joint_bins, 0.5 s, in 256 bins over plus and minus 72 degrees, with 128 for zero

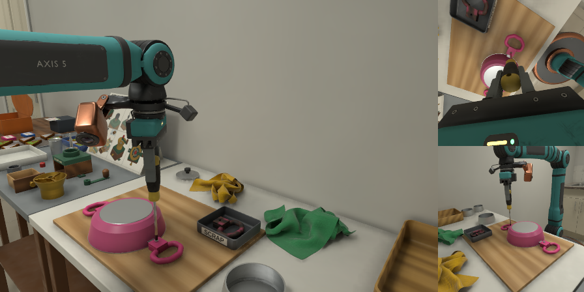R joints -18 -7 98 0 89 -124, 555 162 201, 1 0 -100, -61 -79 0, 31. Camera 308 -393 440, 58 76 -29, 80 -60 2

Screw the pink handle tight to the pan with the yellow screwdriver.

128 128 128 128 129 233 50
